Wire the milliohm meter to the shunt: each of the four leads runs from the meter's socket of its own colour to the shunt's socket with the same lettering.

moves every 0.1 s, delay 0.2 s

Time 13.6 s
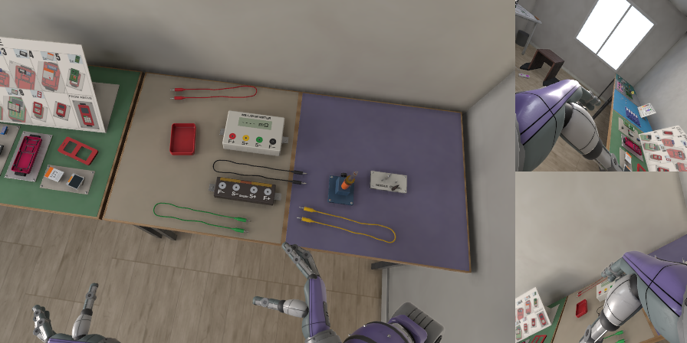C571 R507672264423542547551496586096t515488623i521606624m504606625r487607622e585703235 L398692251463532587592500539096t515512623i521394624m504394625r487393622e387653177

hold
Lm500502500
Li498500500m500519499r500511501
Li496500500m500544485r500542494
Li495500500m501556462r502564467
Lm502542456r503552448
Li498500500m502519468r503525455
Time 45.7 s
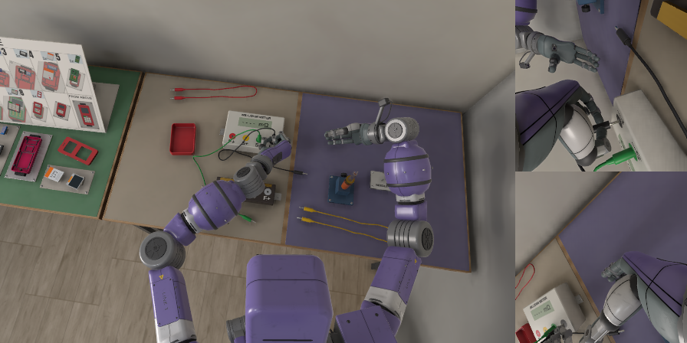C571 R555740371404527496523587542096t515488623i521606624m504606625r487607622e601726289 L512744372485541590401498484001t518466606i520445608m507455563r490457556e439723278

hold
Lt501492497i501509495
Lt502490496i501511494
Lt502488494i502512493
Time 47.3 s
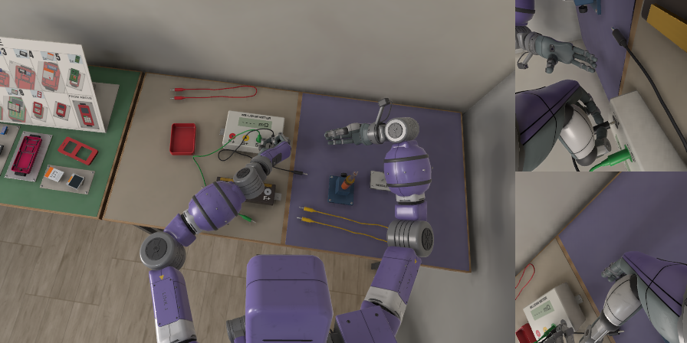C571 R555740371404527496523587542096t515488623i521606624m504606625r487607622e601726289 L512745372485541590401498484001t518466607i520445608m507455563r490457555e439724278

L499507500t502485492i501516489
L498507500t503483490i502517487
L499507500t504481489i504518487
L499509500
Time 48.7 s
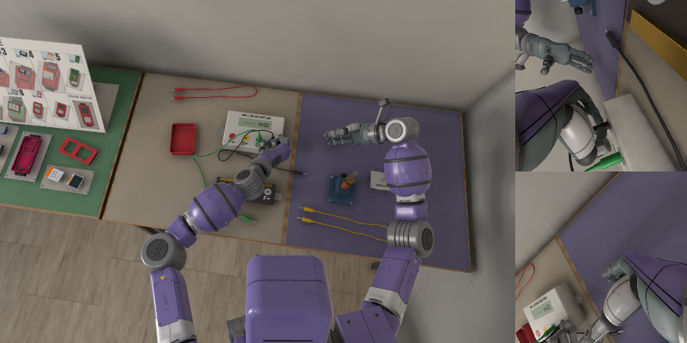C571 R555740371404527496523587542096t515488623i521606624m504601625r487605622e601726289 L511748372485541590401498484001t518466607i519445608m507455563r490457555e439726278

Ri498500500m502481468r502476456
Rr501496478
Rm500499494r500499493
Ri499499500m500500495r500500495 Lt503482489i504517487
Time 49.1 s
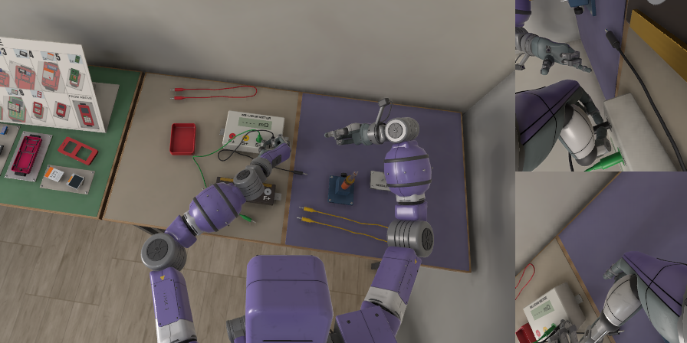C571 R555740371404527496523587542071t515488623i516604624m506544582r490540575e601726289 L511748372485541590401498484001t518466607i519445608m507455563r490457555e439726278

R500495501499500500500t500506501i499494501 L500504500t502491496i502509495
R500487502t500511501i500489501 L500503500t500501500i500501500
R500475502t500512501i500486499 L499502501i500499500
R500463501t500511499i500486493 Lt500502500i499498500
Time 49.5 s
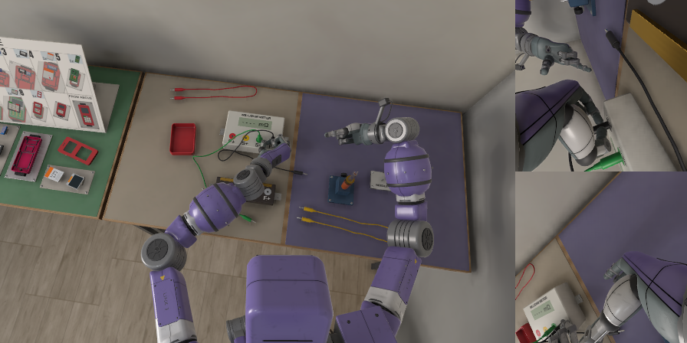C571 R555739371404527496523588542070t515489623i515603624m506544575r490540567e600726290 L512748372485541590401498484001t518466607i519445608m507455563r490457555e439726278

R500453500t500511493i500487485 L500500499t500503501i499497500
R499449500t500513486i501488485 L501498496500500500500t500505502i499496500
R499449500t500511484i501490490 L501495492t500505500i499492500m500501505r500502504
R500451500t501509488i502490496 L501492489t500502499i499494499m500501506r500501505
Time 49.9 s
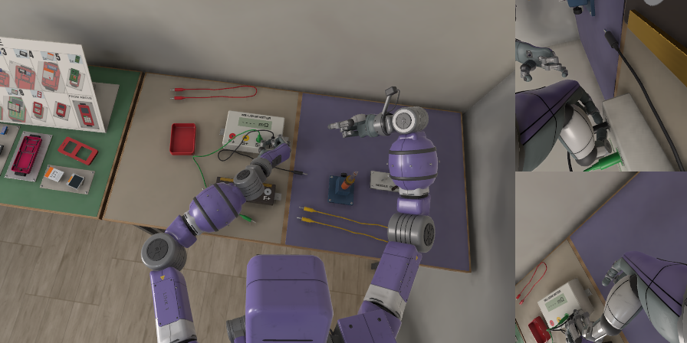C571 R555725372404527496523588542044t515505623i515584618m506544574r490540566e598719293 L511749372484541590401498484004t518468607i518443608m507455563r490457555e439726278

R500460500t501511494i501491499 L502485488m500500506r500500507
R500471500t501510498 L502476490m500500506r500501506
R500484500t501511500i500495500 L502467493m500501505r500501505
R500494500t500500499i501498499r500500499 L501461496m500501504r500502503
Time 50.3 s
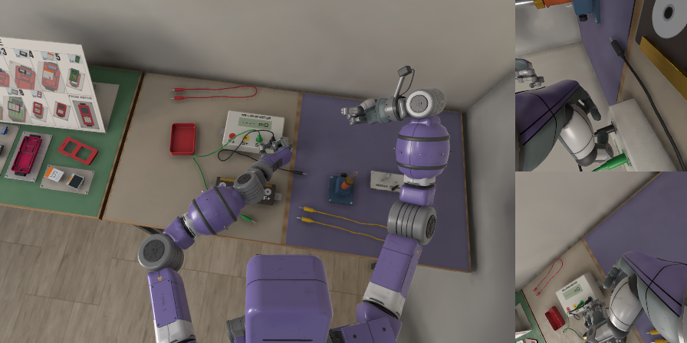C571 R555703372404527496523588542021t516520607i517569608m506544574r490540566e593704297 L512744367485541590401498484011t518472607i518435608m507455569r490458561e436724277

Rt500503498i501492496m500500498r500500497 L501459499r500501502
Rt500497500i500498500m501500500r501500500 L500461500m500500501e499472503
R500500500t501502500m500500501r500500501e503498499 L500468500m500500501e500475502
Rt501503501 L500478500
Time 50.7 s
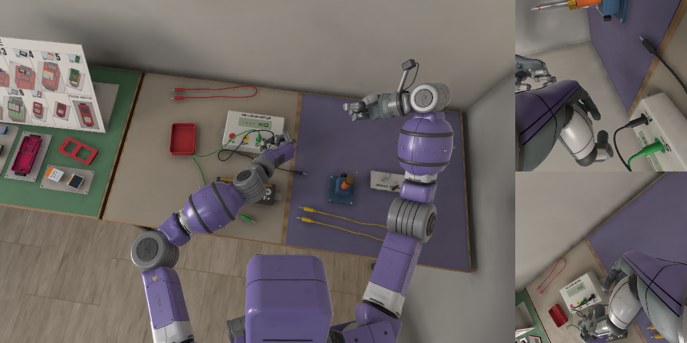C571 R555700372404527496523588542014t517525606i518566607m506544574r490540565e592702297 L512729365485541590401498484010t518471607i518435608m507457573r490460565e435716278

Rt500506498i501494498m500500499r500500499 L501487500
Rt500502500i500499500m500501500r500501500
Ri500501500m500501500r500500501
Rm500500501r500500501
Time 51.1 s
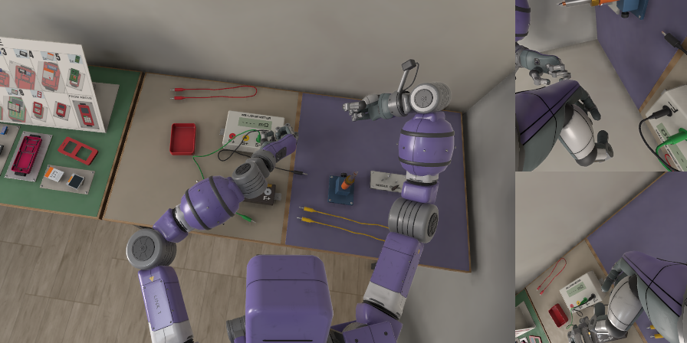C571 R555700372404527496523588542008t517530605i518562607m506543574r490540566e593702297 L513719365485542590401498484010t518471607i518435608m507457574r490460566e436708279

L500500500
B500501500
B501503499
B502506497
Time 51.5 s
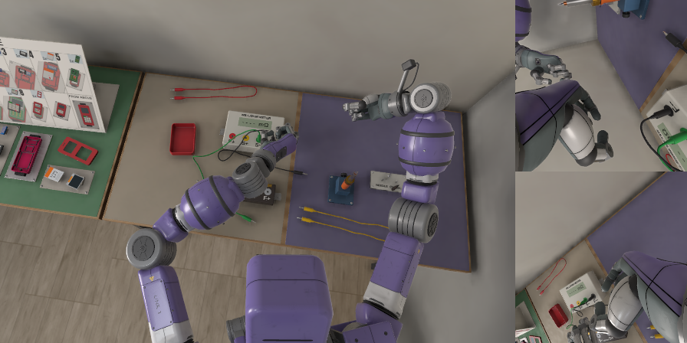C571 R555700372404527496523588542010t517529606i518565608m506544574r490540566e593702297 L513719365485542590401498484010t518471607i518435608m507457574r490460566e435708279

B504509496
B506512495
B507515493
B508518491
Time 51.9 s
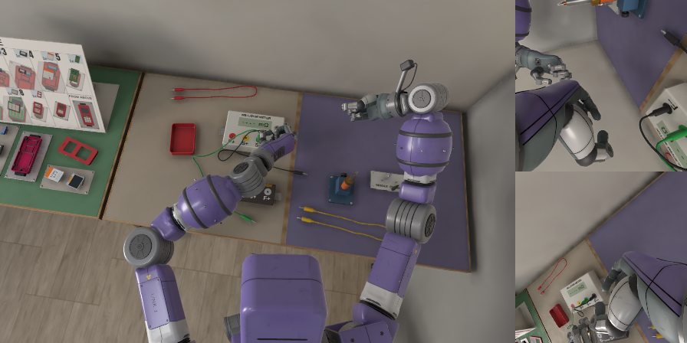C571 R553700372404527497524588542010t517529606i518565608m506544574r490540566e591702297 L511719366485541590401498485010t518471607i518435608m507457574r490460566e434708280

B509521491
L499500500 B510523490
B511525489
B513528487
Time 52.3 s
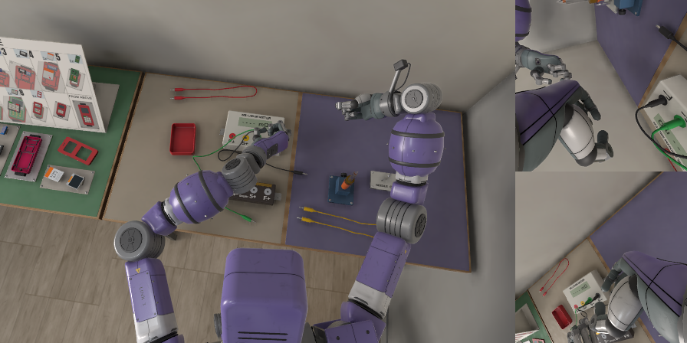C571 R548700373404527500525588541010t517529606i518565608m506544574r490540566e584702297 L506719368488542590401498488010t518471607i518435608m507457574r490460566e426708285

B514530487
B515532486
B515533485
B516535484
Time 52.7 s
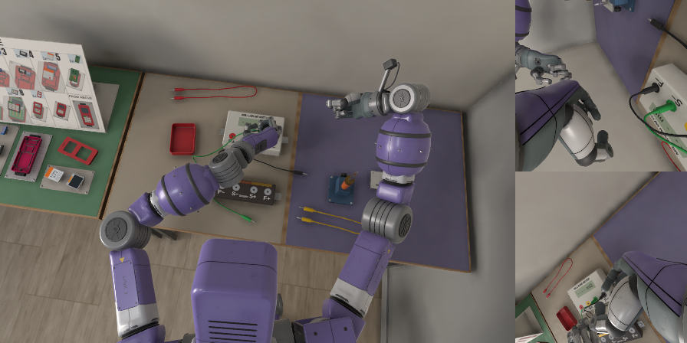C571 R543700374404527503526588540010t517529606i518565608m506544574r490540566e577702297 L500719371491542591400498491010t518471607i518435608m507457574r490460566e418708290

B517536483
B517538483
B517538483
B518539482
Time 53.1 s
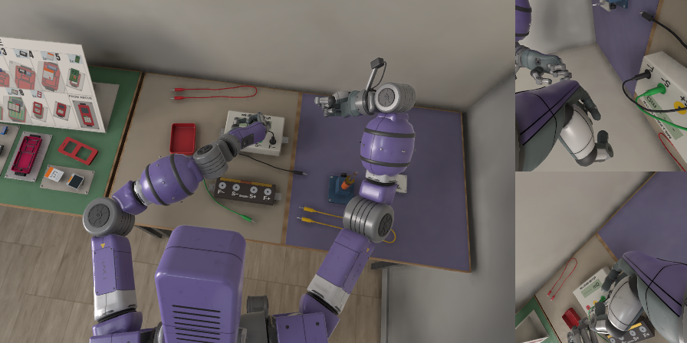C571 R535700376404527508528588539010t517529606i518565608m506544574r490540566e566702297 L493719375495542591400498496010t518471607i518435608m507457574r490460566e407708298

B519540482
B519540482
B518539482
B517539482
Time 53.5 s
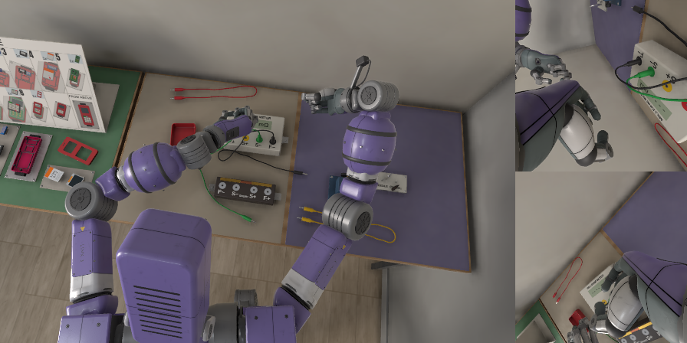C571 R526700380405527513530588537010t517529606i518565608m506544574r490540566e550702299 L483719381501542591400498502010t518471607i518435608m507457574r490460566e392708310

B518539482
B518538483
B517537483
B516536484
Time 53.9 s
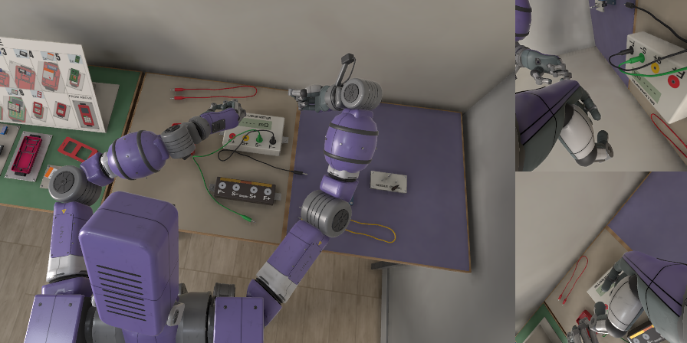C571 R519700382406527518532588535010t517529606i518565608m506544574r490540566e541702301 L476719386505541591400498507010t518471607i518435608m507457574r490460566e383708318

B516535484
B516534485
B515532485
B514530486
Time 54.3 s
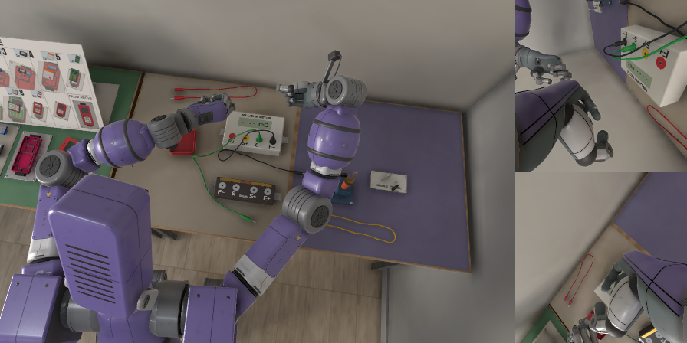C571 R511700386406527522534588534010t517529606i518565608m506544574r490540566e529702303 L469719392510542590401498512010t518471607i518435608m507457574r490460566e373708328

B512528487
B511526489
B511524490
B510520491
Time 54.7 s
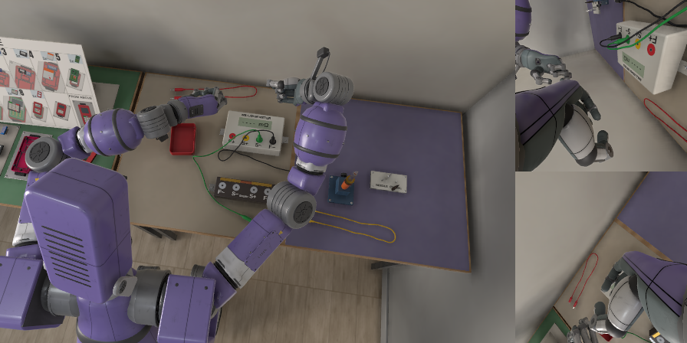C571 R505700389408527527535588532010t517529606i518565608m506544574r490540566e518702306 L463719397514542590401498516010t518471607i518435608m507457574r490460566e362708339

B508517492
B506515493
B505512494
B504510496
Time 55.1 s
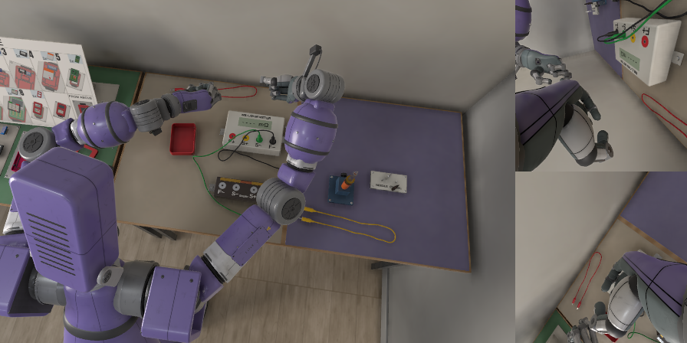C571 R502700392408527529536588531010t517529606i518565608m506544574r490540566e513702308 L460719400516542590402498518010t518471607i518435608m507457574r490460566e359708344

B503507497
hold
hold
hold
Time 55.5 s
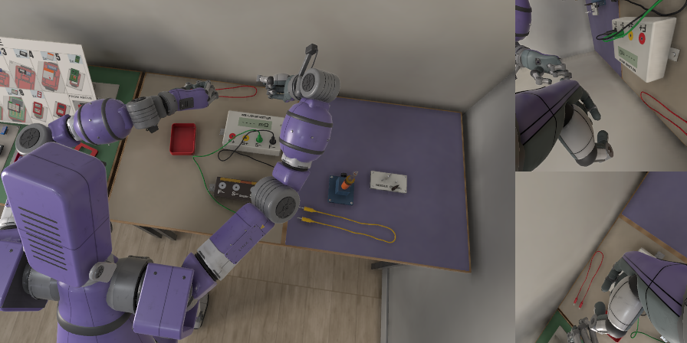C571 R500700392409527530536588531010t517529606i518565608m506544574r490540566e510702309 L458719401517542589402498519010t518471607i518435608m507457574r490460566e356708347

R499499499502498500500 L500500502501502502500
R498498498504495500500 L499501505502505504500
R497496496506492501500 L499501509503508506500
R497495494508490501500 L500502511504510508500
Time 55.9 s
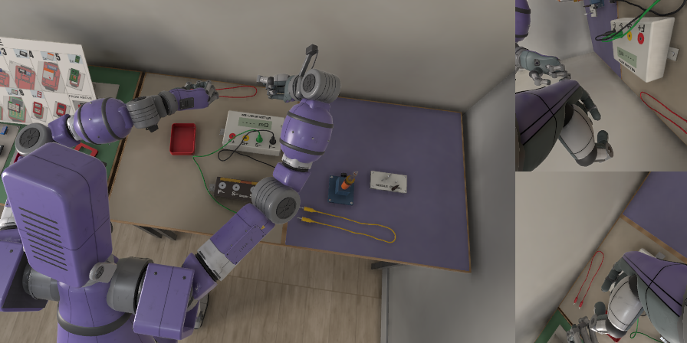C571 R499700392408527527535587535010t517529606i518565608m506544574r490540566e510702309 L458719402519541589403494523010t518471607i518435608m507457574r490460566e356707347

R498495492511488501500 L500503514505512509500
R500496490513488501500 L499505515506513510500
R502499487514489500500 L499505515506514511500
R505503485514490499500 L499505515506514511500
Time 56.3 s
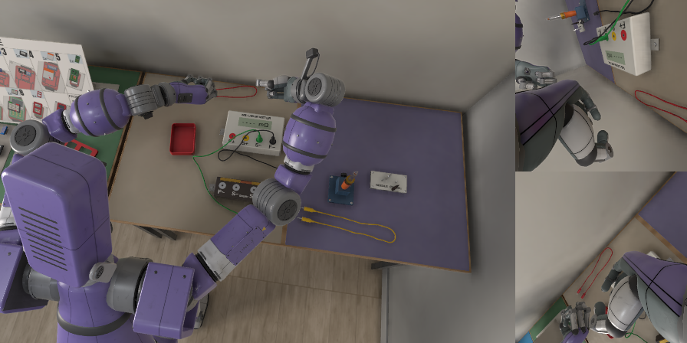C571 R499698388404522516527581553010t517529606i518565608m506544574r490540566e511705307 L458720408528537588410480538010t518471607i518435608m507457574r490460566e356702347

R509507482515491499500 L499507515506514511500
R511510480515492499500 L500509514506513510500
R514512476516493497500 L500510514506513510500
R517512473516494495500 L500510513506512509500
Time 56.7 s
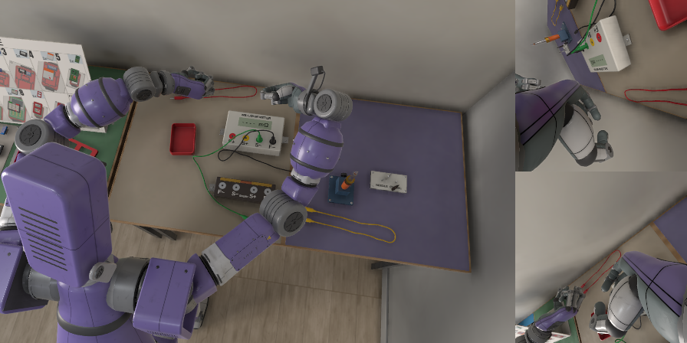C571 R502700380403521507520566572010t517529606i518565608m506544574r490540566e517713300 L458723414540535584423463552010t518471607i518435608m507457574r490460566e361703347

R520512470516496494500 L500508510505509507500
R522511468516497493500 L500506507503506505500
R523511466515498492500
R524511465514499490500e513507453 L500500501501501501500
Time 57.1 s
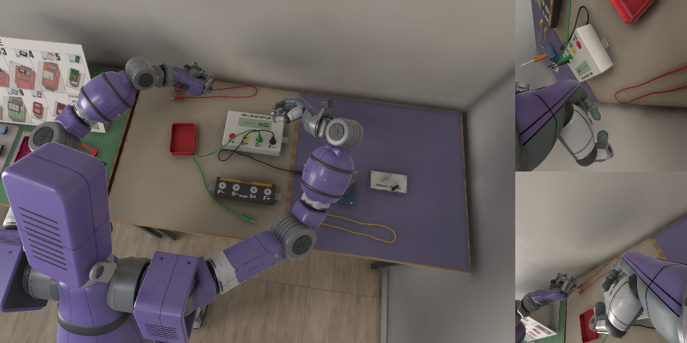C571 R509705370404527507519548586010t517529606i518565608m506544574r490540566e522720290 L459726418548535581435452559010t518471607i518435608m507457574r490460566e366705347

R524513464513500489500 L500500500
R523515463512501488500e508505452 L500500500500500500500
R522517463511501487500e502513459
R522518463510501486500e497520467
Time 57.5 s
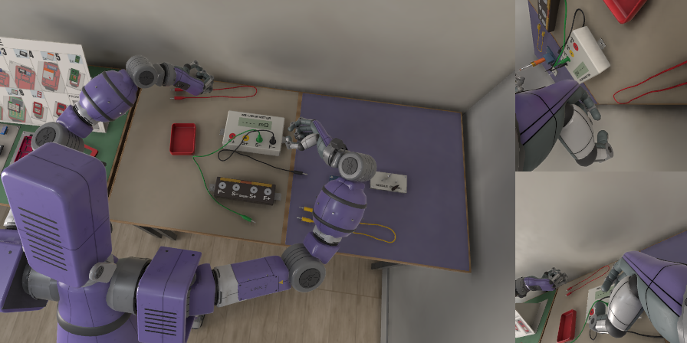C571 R519710355409539513524526594010t517529606i518565608m506544574r490540566e528723270 L459726418549535580437451560010t518471607i518435608m507457574r490460566e368705346

R521517462508501485500e494524476
R521516462506501484500
R520518463505500484500
R519522464504500485500
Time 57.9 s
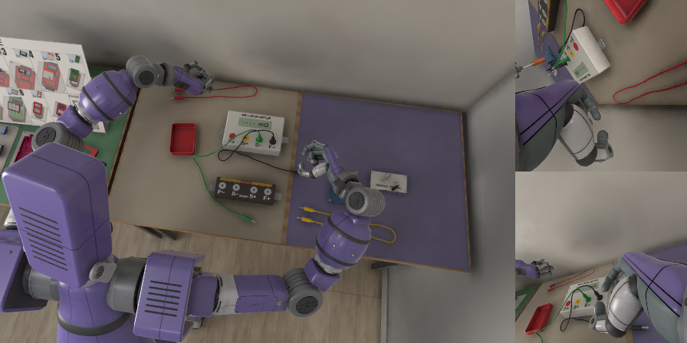C571 R529718339420556522530505595010t517529606i518565608m506544574r490540566e527731255 L459727419549535580436451560010t518471607i518435608m507457574r490460566e368705346

R517528466503500485500
R515534468503500485500
R514538470502500485500
R513540470501500485500
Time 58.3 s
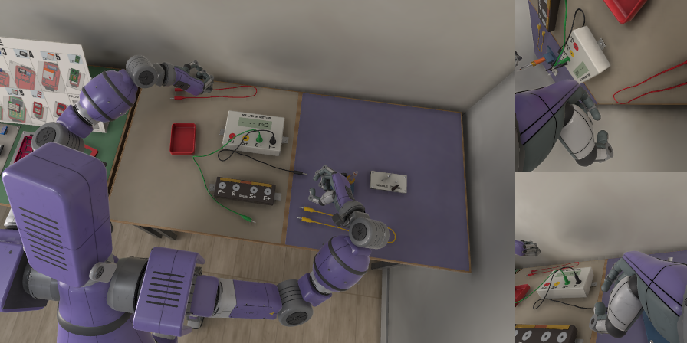C571 R537728324435571528530491595010t517529606i518565608m506544574r490540566e522742248 L459726419549535580436451560010t518471607i518435608m507457574r490460566e368705346

R512539471500499485500
R511535474500499486500
R509526480500499489500
R506518486500499492500
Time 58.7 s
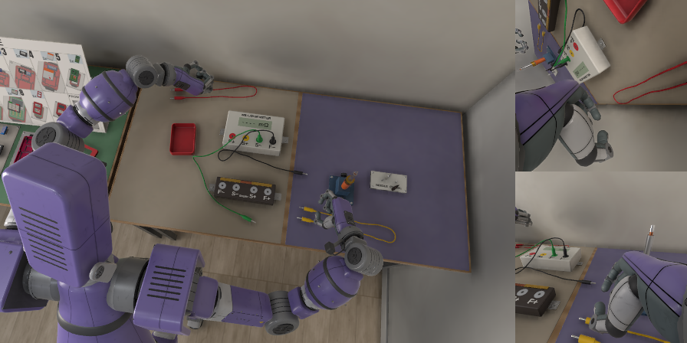C571 R544746311454584529527481595010t517529606i518565608m506544574r490540566e513754240 L459726419549535580436451560010t518471607i518435608m507457574r490460566e368705346

R503509493
R501504497500500498500
hold
hold
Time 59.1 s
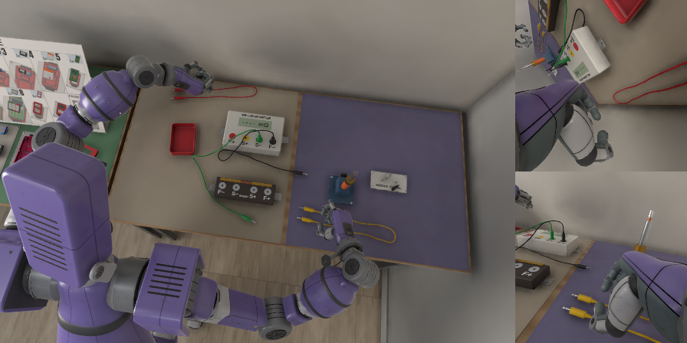C571 R546751307460587529524479595010t517529606i518565608m506544574r490540566e510756238 L459726419549535580436451560010t518471607i518435608m507457574r490460566e368705346

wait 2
R496503502
R491508503
R486513504500501500500
R483517504
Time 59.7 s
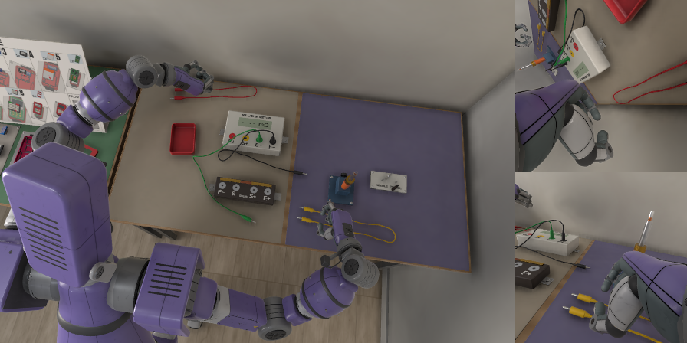C571 R545752307461587530524479595010t517529606i518565608m506544574r490540566e509758237 L459726419549535580436451560010t518471607i518435608m507457574r490460566e368705346

R484518504
R489516503500501500500
R494515502
R497513500
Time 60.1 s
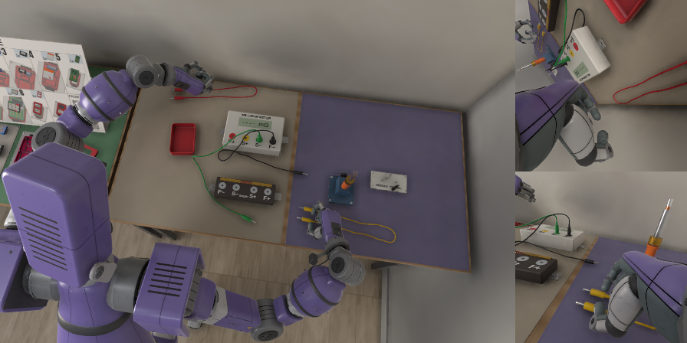C571 R539758309461587530525479594010t517529606i518565608m506544574r490540566e504762236 L459726419549535580436451560010t518471607i518435608m507457574r490460566e368705346

R499510500
R500507500
hold
R500506501
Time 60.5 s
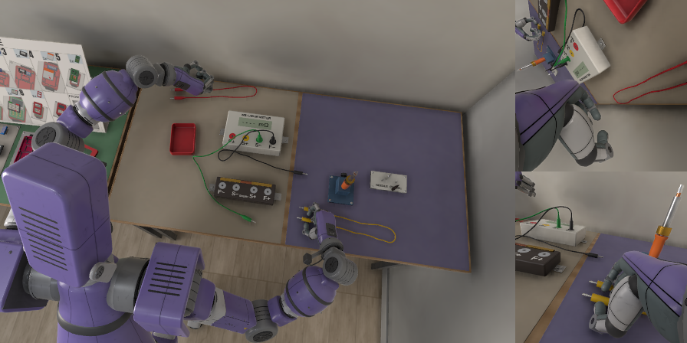C571 R538763309462587530526479594010t518529606i518565608m506544574r490540566e501765235 L459726418549535580436451560010t518471607i518435608m507457574r490460566e368705346

R500505501500500501500
Rt498499501
hold
Rt498502501i500498500
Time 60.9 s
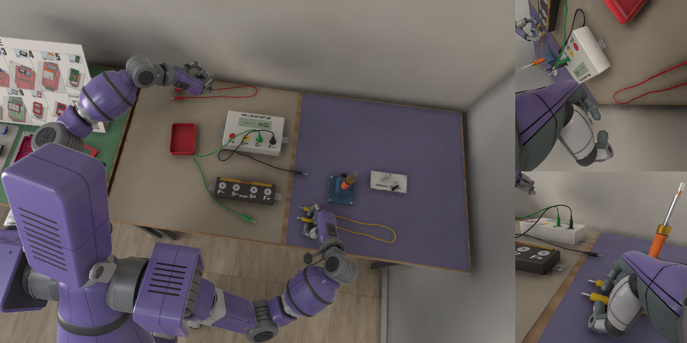C571 R538763309461587529526480594010t519529606i518565608m506544574r490540566e501764235 L458726418549535580436451560010t518471607i518435608m507457574r490460566e368705346

Rt498505500i500495500
R499503500
Rt499504500i501495500
R500503502t499504500i501495500
Ri501495500
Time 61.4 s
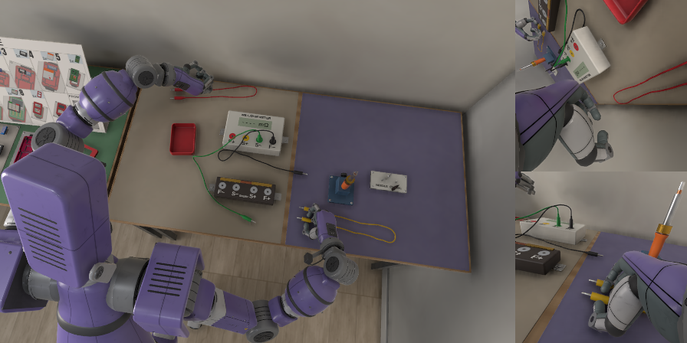C571 R538763309461587529526480595006t519531606i518561608m506543574r490540566e501765235 L458726418549535580436451560010t518471607i518435608m507457574r490460566e368705346

R500502501i500495500
R499503496498500501500t498504500i500495500
R498505492494500502500t499500500i500499500
R497505491490500503500t499501499i501496498m500500499r500500499
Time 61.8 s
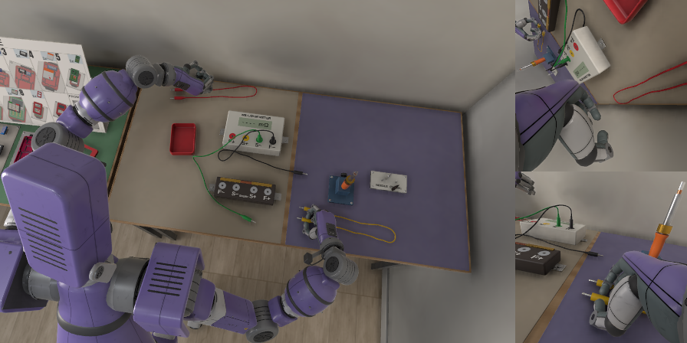C571 R538763309461587529526480594002t519533607i519556608m506543574r490540566e501765235 L458726418549535580436451560010t518471607i518435608m507457574r490460566e368705346

R497506491489500503500t500502498i502493496m500500497r500500497
R498505494490500503500t500504498i501492496
R499504496492500502500m500500497r500500497
R500503497495500501500m500500497r500500497
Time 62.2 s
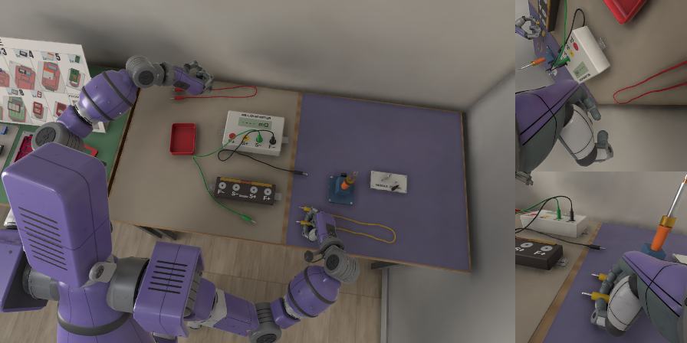C571 R537764306458589519527492596000t518535605i519557608m506544573r490540565e504762233 L458726419549535580436451560010t518471607i518435608m507457574r490460566e368705346

R500500497498500501500m500500497r500500497
R500495498m500500497r500500497
R500490499
R500482500t500504498i501494497m500500497r500501497e508490498
